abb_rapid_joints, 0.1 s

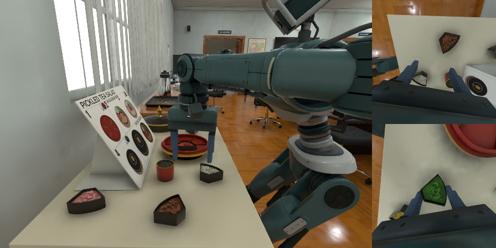R joints 107 37 -124 107 -82 63 -74, 434 -166 57, -1 2 -100, 68 73 1, 57. L joints 110 83 -108 125 -86 91 -48, 342 349 142, -1 0 -100, 100 1 -1, 76. Torso joints 338. Base. Camera 267 783 359, 20 -94 -29, -98 -21 1
T_ROB_R: MoveAbsJ [106.6,37.1,-124.2,106.7,-82.3,63.0,-73.7], vmax, fine, tool0;
T_ROB_R: g_MoveTo 57.3;
T_ROB_L: MoveAbsJ [110.3,82.8,-107.9,124.9,-86.5,90.6,-48.0], vmax, fine, tool0;
T_ROB_L: g_MoveTo 76.3;
Set_torso [338.0];
Set_base [0.0,0.0,0.0];

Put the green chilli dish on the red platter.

T_ROB_R: MoveAbsJ [108.5,30.2,-122.0,99.2,-75.5,65.6,-64.8], vmax, fine, tool0;
T_ROB_R: g_MoveTo 47.4;
T_ROB_L: MoveAbsJ [110.3,82.9,-107.9,125.0,-86.4,90.7,-48.0], vmax, fine, tool0;
Set_base [-0.3,0.1,0.0];
